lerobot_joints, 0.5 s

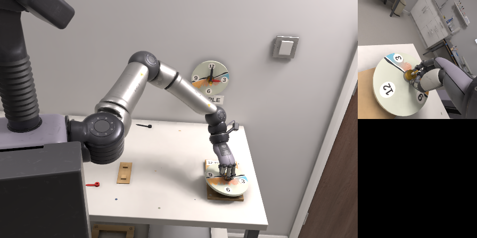R joints 111 23 -59 94 20 -48 101, 180 -550 60, 0 0 -100, -99 -12 0, 6, tips 11 29 103, 20 57 105, 4 39 99, -8 37 47. Torso joints 784. Base. Camera -613 -147 830, 81 -23 -54, -24 -97 6
{"j1.pos": 110.9, "j2.pos": 23.5, "j3.pos": -58.9, "j4.pos": 93.8, "j5.pos": 19.8, "j6.pos": -48.3, "j7.pos": 101.4, "grip.pos": 8, "thumb_x.pos": 10.9, "thumb_y.pos": 29.3, "thumb_z.pos": 102.9, "index_x.pos": 19.9, "index_y.pos": 56.9, "index_z.pos": 105.4, "middle_x.pos": 4.5, "middle_y.pos": 39.5, "middle_z.pos": 99.1, "ring_x.pos": -8.2, "ring_y.pos": 36.5, "ring_z.pos": 47.1, "t1.pos": 783.6, "forward.pos": 0.0, "left.pos": 0.0, "turn_left.pos": 0.0}

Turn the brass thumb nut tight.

{"j1.pos": 116.3, "j2.pos": 21.1, "j3.pos": -57.2, "j4.pos": 105.4, "j5.pos": 13.1, "j6.pos": -24.4, "j7.pos": 84.6, "grip.pos": 24, "thumb_x.pos": 11.0, "thumb_y.pos": 21.0, "thumb_z.pos": 103.5, "index_x.pos": 19.9, "index_y.pos": 64.1, "index_z.pos": 105.6, "middle_x.pos": 4.3, "middle_y.pos": 49.6, "middle_z.pos": 101.3, "ring_x.pos": -8.2, "ring_y.pos": 36.1, "ring_z.pos": 48.1, "t1.pos": 783.4, "forward.pos": 0.0, "left.pos": -0.1, "turn_left.pos": 0.0}
